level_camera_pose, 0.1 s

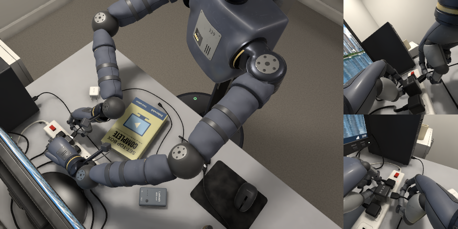R -275 986 443, -29 88 -37, -79 0 61, 0, tips 17 40 105, 21 52 105, 6 45 63, -10 43 56, -22 42 51. L -321 964 390, -38 83 42, 67 55 -49, 0, tips 13 -36 124, 16 -56 125, 6 -43 74, -10 -40 66, -21 -39 59. Base. Camera 1028, 6 88 48, 100 -7 0
R431747361471588463421500561000t500500500i500500500m500500500r500500500l500500500 L420741347462583542567555451000t500500500i500500500m500500500r500500500l500500500 B500500500

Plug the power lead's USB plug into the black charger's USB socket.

R431747359t502510495i500491496l501500500 L420742350463583543567555451000t510497500i501503499
